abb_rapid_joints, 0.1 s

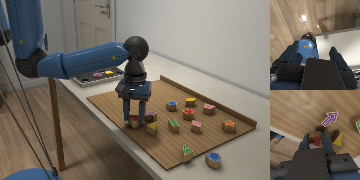R joints 48 -8 115 0 -107 -80, 278 -439 41, 0 0 -100, 53 -85 0, 38. L joints 40 2 109 0 -111 20, 355 447 68, 0 0 -100, 87 -50 0, 94. Torso joints 710. Base. Camera -227 -974 462, 63 66 -41, 73 -68 2
T_ROB_R: MoveAbsJ [48.4,-8.2,114.7,0.0,-106.7,-80.2], vmax, fine, tool0;
T_ROB_R: g_MoveTo 38.0;
T_ROB_L: MoveAbsJ [40.1,2.0,109.0,0.1,-110.9,20.2], vmax, fine, tool0;
T_ROB_L: g_MoveTo 94.0;
Set_torso [709.7];
Set_base [0.0,0.0,0.0];

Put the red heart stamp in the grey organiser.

T_ROB_R: MoveAbsJ [47.7,-7.8,118.6,0.0,-111.1,-79.9], vmax, fine, tool0;
T_ROB_R: g_MoveTo 35.4;
Set_base [0.1,0.1,0.0];
